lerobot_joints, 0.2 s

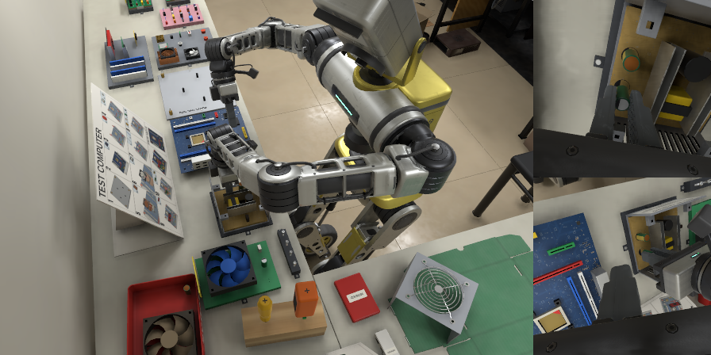R joints 1 65 6 131 -84 90 -133, 311 -243 170, 5 50 -87, 9 86 50, 0. L joints 89 -11 -112 75 95 -69 79, 380 -119 49, 0 0 -100, 11 99 0, 14. Torso joints 421. Base. Camera 539 559 996, -23 -56 -80, -92 39 -1
{"right_j1.pos": 0.8, "right_j2.pos": 65.0, "right_j3.pos": 6.2, "right_j4.pos": 130.8, "right_j5.pos": -83.7, "right_j6.pos": 89.7, "right_j7.pos": -133.2, "right_grip.pos": 0, "left_j1.pos": 88.9, "left_j2.pos": -11.1, "left_j3.pos": -112.1, "left_j4.pos": 75.1, "left_j5.pos": 94.7, "left_j6.pos": -68.7, "left_j7.pos": 79.4, "left_grip.pos": 13, "t1.pos": 420.9, "forward.pos": 0.0, "left.pos": 0.0, "turn_left.pos": 0.0}

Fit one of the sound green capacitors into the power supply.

{"right_j1.pos": 0.9, "right_j2.pos": 65.0, "right_j3.pos": 6.2, "right_j4.pos": 130.8, "right_j5.pos": -83.7, "right_j6.pos": 89.7, "right_j7.pos": -133.2, "right_grip.pos": 0, "left_j1.pos": 88.6, "left_j2.pos": -11.2, "left_j3.pos": -112.2, "left_j4.pos": 74.9, "left_j5.pos": 94.5, "left_j6.pos": -68.6, "left_j7.pos": 79.3, "left_grip.pos": 0, "t1.pos": 420.8, "forward.pos": 0.0, "left.pos": 0.0, "turn_left.pos": 0.0}
